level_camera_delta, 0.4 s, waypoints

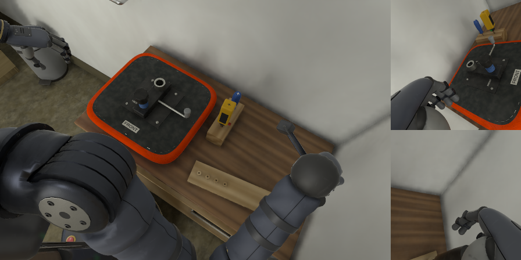R 311 575 160, -1 100 2, 92 0 40, 64, tips 15 7 124, 23 86 126, 6 87 126, -10 40 66, -21 39 59. L -403 602 505, 10 99 4, -92 10 -37, 61, tips 15 -9 125, 21 -85 126, 4 -85 125, -12 -86 122, -27 -88 109. Base. Camera 902, 5 90 43, 100 -6 0

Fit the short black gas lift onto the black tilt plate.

R559538446498509499500t500500500i500500500m500500500r500500500l500500500 L500500500t500500500i500499500m500500500r500500500l500500500 B500500500
